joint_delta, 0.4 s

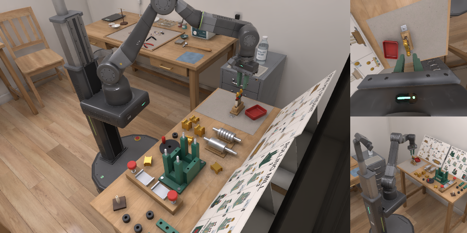R joints -23 50 54 0 76 132, 669 192 140, -1 0 -100, -94 33 1, 22. Torso joints 413. Base. Camera 900 -751 753, -42 64 -64, 87 49 -7

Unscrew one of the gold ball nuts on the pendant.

R499501505500493499500 B500500500
